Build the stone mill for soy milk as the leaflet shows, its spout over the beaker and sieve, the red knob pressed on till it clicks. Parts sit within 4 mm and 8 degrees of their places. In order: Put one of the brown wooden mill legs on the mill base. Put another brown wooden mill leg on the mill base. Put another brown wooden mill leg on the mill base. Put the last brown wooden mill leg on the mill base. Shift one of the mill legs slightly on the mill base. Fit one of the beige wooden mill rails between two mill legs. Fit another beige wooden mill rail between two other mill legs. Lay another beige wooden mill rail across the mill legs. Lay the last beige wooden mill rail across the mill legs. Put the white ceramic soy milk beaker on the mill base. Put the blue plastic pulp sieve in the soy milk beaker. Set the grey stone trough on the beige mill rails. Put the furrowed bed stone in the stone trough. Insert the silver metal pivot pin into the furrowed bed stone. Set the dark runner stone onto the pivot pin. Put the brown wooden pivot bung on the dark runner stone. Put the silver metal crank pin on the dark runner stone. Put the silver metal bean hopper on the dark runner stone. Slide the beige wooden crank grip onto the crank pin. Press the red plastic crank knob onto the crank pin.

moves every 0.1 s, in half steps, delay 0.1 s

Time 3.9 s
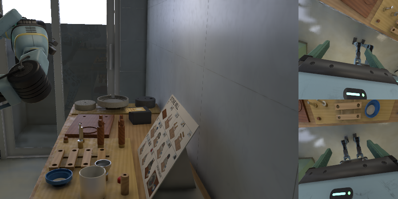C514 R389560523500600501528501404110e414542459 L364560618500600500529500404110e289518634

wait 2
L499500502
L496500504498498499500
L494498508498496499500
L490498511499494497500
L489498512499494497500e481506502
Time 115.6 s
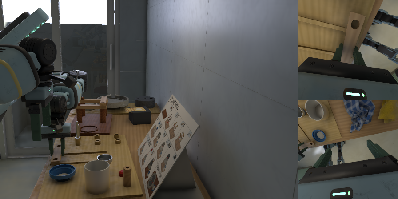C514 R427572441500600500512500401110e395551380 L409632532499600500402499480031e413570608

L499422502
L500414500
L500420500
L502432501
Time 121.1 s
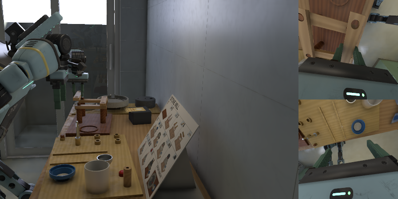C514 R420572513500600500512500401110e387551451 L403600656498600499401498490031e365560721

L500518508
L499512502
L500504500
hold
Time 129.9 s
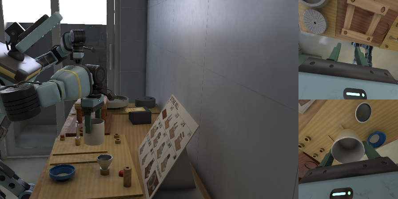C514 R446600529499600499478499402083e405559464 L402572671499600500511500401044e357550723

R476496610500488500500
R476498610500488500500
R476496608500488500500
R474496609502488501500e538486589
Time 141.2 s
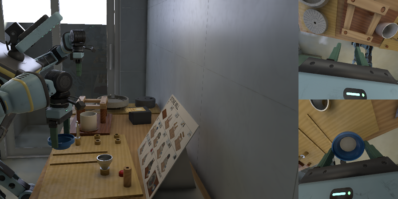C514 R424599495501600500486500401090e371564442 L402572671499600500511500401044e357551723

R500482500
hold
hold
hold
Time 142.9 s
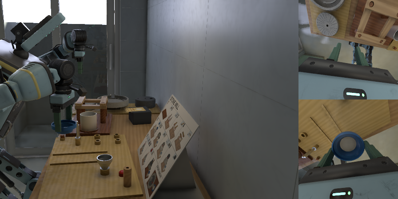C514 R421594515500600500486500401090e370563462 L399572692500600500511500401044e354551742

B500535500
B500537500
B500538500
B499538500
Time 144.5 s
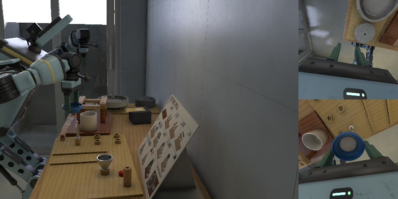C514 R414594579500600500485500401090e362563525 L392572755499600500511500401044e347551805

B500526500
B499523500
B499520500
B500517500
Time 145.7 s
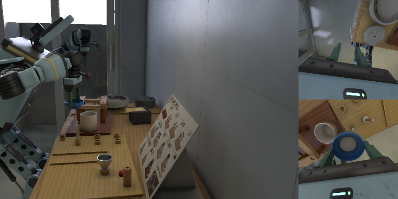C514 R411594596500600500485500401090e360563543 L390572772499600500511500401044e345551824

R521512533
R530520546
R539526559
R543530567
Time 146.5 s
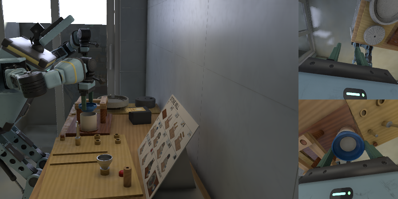C514 R424604616499600501485501401090e379564554 L390572772499600500511500401044e345551824

R501510502
hold
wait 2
R500502500
R498506499
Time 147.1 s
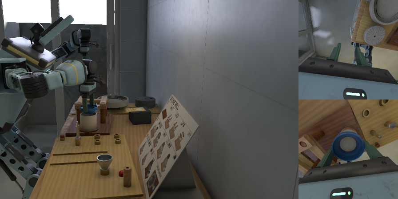C514 R425606616500600501485501401090e381565555 L390572772499600500511500401044e345551824

R498508499
R499510498
R499510498
R500510500
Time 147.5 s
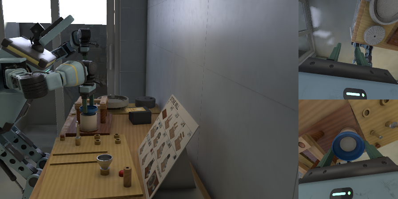C514 R424608616500600501485501401090e380565554 L390572772499600500511500401044e345551824

R499510502
R499510502
R500510500e497496497
R500510500
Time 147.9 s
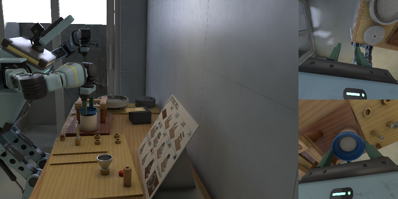C514 R424610616500600501485501401090e380566554 L390572772499600500511500401044e345551824

R500510500
R500510500
R500510500
R500510500
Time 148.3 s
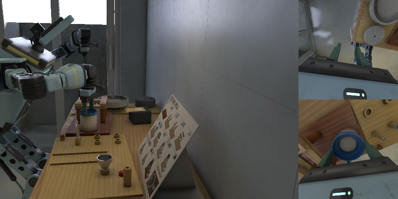C514 R424612616499600501485501401090e380566554 L390572772499600500511500401044e345551824

hold
hold
hold
R500500500500500500500
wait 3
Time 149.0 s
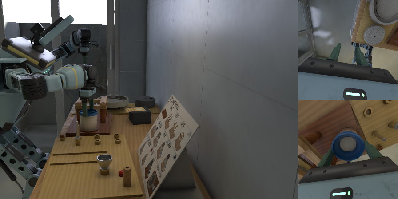C514 R424613616500600500485500401090e380566554 L390572772499600500511500401044e345551824

R500500500500500500520 L509506497500504500478
L521512492500508500500
R500492500 L542524485500516500500
R499478502 L560534480500524500500
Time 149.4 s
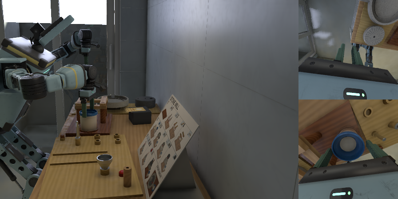C514 R424613616500600500485500401110e380566554 L393574771500600500506500400022e347551823

R500458513500502500500 L574542474500532500500
R502444530500506500500 L582546470500534500500
R501450559500514500500 L584548469500536500500e563506464
R498464585500520500500 L586548469501536498500
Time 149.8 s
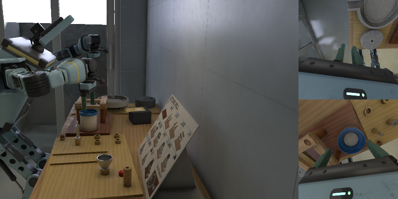C514 R424603621500600500482500402110e383564556 L409583765499600500483500401022e358553818

R498476599500524500500 L586548469499536498500
R498486606500524500460e564480573 L586548469498536499500
R499492608500522500460e559480582 L587548467501534498500
R499496608501522498460e556482587 L587548467501534498500
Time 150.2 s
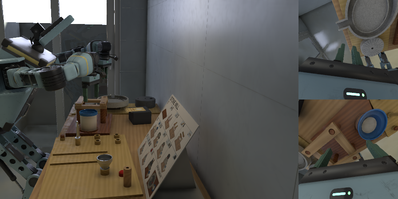C514 R424599643500600500465500406099e396559570 L428594759499600500458499409022e371556809

R499500610501524498460e551484590 L589548468501536498500
R497502610500526500460 L588548470501536498500
R497500610500526500460 L586546469501536498500
R498500608501524498473 L584546469501536498500
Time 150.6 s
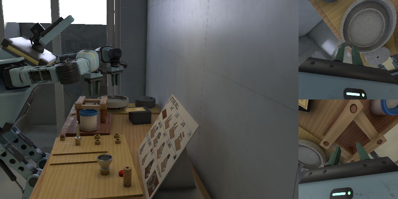C514 R424598666500600500448499414042e407556590 L447604752499600500436500424022e384560797

R499502602501522498500 L577544471501532498500
R498504598502522501500 L566542476499528498500e533510439
R498514591502520501500 L542534485499518498500e520508460
R499528589501518498500 L520524495
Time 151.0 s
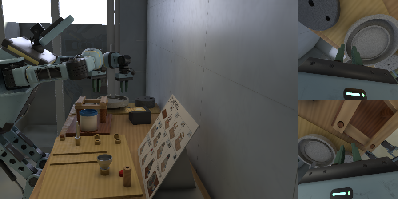C514 R423599688499600500434499425022e413555611 L462614746499600500420500440022e393564782

R498542591501520498500 L506514500
R498552593501522498500
R498554585501520498500e494520584
R499552573502518499500e492520571
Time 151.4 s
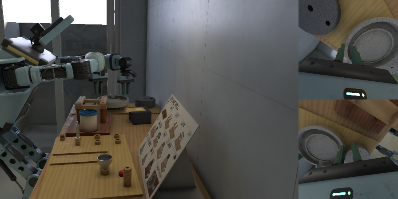C514 R423608708500600499424499435022e414558630 L463617746500600500419500441022e394566780

R501542546
R500532521500504500500
R501516504
R500506500
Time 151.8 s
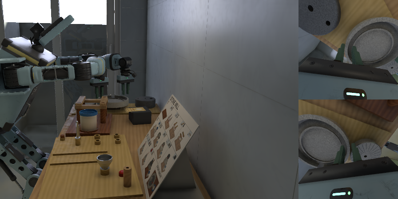C514 R423616717500600499419499441022e412562641 L463617746500600500419500441022e394565780

hold
R500500500
R500500500
R499506502 L500506506
R499514502 L499514512
R501526502502498501500 L499528512
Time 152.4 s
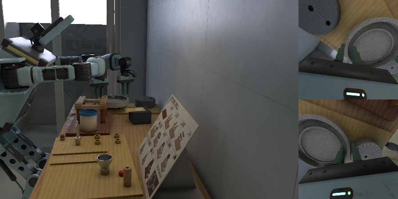C514 R423617717500600500419500441022e412562641 L463617747500600500419500441022e394565780

R501532502 L500536508
R500528500 L499536504
R500518500 L500526500
R500508500 L500514500
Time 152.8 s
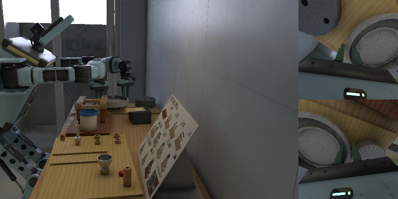C514 R423623717500600500420500440022e412566641 L463624749500600500419500441022e393569781

hold
hold
R500500500500500500478 L500500500500500500478
hold
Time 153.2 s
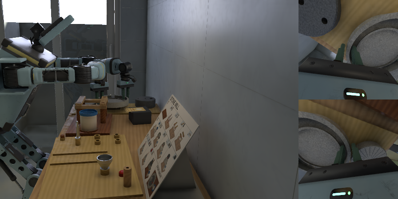C514 R423624717500600500420500440022e412566641 L463626749500600500419500441022e393570781

hold
hold
L500500500500500500500
hold
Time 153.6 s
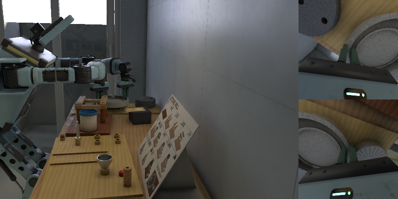C514 R423624717500600500419500441009e412566641 L463626748500600500420500440010e393570781

hold
R500500500500498500500
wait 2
R500492500 L500492500
R500482500 L500482500
R500464500 L500464500
R500444500 L499442498
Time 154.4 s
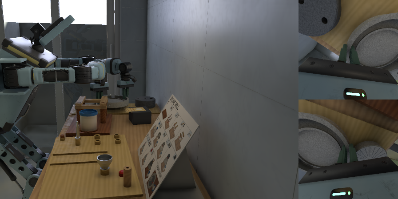C514 R423624717500600500419500441009e412566641 L463625749499600500420499440010e393570781

R497426497 L495422494
R495408488500496500500 L493408490502500499500
R499406468500486500500 L484406483501490498500e496452501
R503414447500474500500 L473414478501478498500e494452505
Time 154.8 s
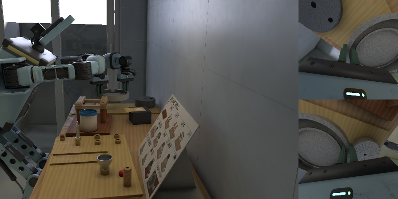C514 R423611716500600501420500441009e412559640 L462612748499600500420499439010e394564781

R504422437500468500500 L464424473501472498500
R505424433500468500500 L463426470501470498500
R507430433500468500500 L460432467500470500500
R508436436500468500500 L460438467502470501500
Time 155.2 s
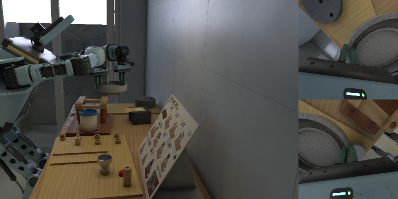C514 R424595704500600501434500425009e413552628 L457597743500600499434500425010e392556782

R507450440500472500500 L460452465502474501500
R505464441500476500500 L463466462501478498500
R504478438498478499500e490478443 L461480457500478500500e499488496
R504486437500476500500e487476438 L459488455500476500500e500490494
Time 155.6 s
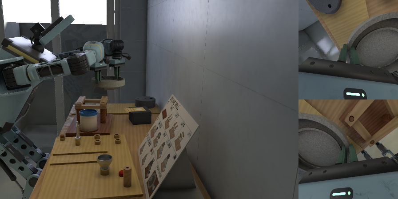C514 R425586690499600501452500412009e412549616 L449588736500600500451500413011e391552783

R508488438500472500500e488490442 L455492455502472501500e499490498
R513488441500470500500e490502449 L454492459502470501500e499490498
R515490442500468500500e489506451 L452492459500468500500e501492496
R516490440501468498500e487506450 L449494454500466500500e502490492
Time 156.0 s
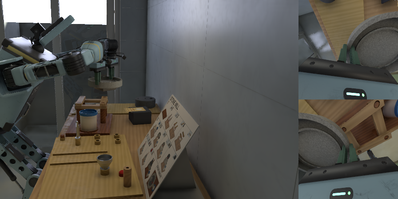C514 R427586677499600501472500404009e410548604 L441587726500600500472500404011e391551782

R514488439501470498500e486506450 L448492449502468501500e505488485
R514490437501470498500e485506452 L447492447501468502500e506490481
R516488440501468498500e479490450 L447492445501466502500e508488473
R515488442500468500500e476484453 L448492443502466501500e508486471
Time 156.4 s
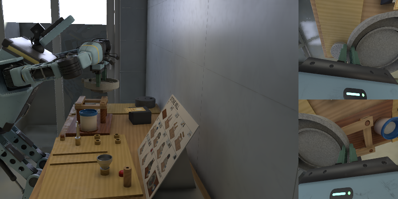C514 R430586664499600500498500400009e408550593 L431587715501600499497499400011e392549780

R515488442500470500500e479494456 L447494441502468501500e507484469
R514488444501470498500e481504459 L449494441501468502500e509482463
R514488444501470498500e482506461 L449494439501468502500e508482459
R516490446501470498500e482506463 L449494439501468502500e507480454
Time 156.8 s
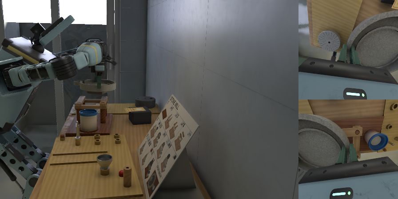C514 R433586653499600500525500403009e404550584 L420587702501600499524499403011e394546773

R515490448500470500500e482506468 L449494439501468502500e508484450
R515488450500472500500e484506470 L450494442501468502500e506484450
R512490460501478498500e486504475 L458496452501474502500e504488457
R512492468501484498500e489504480 L466498465501480502500e501488467
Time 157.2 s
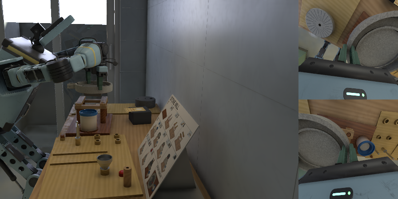C514 R435586643499600500549501413009e400552578 L411587687501600499548499412011e396543762

R511496478501492498500e491504487 L478502483501490502500e501494482
R507498483e493502490 L487504496e502502494
R506496487e494500492 L491502503e501502498
Re495498494 Le499500502
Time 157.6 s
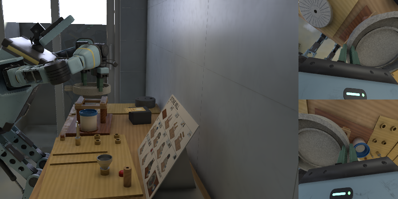C514 R436587640499600500558501418009e399553576 L407589681502600499557498418011e396542757

hold
R507488492
hold
R505494491 L493498508503504503500
R503496490501508498500 L493500510503506503500
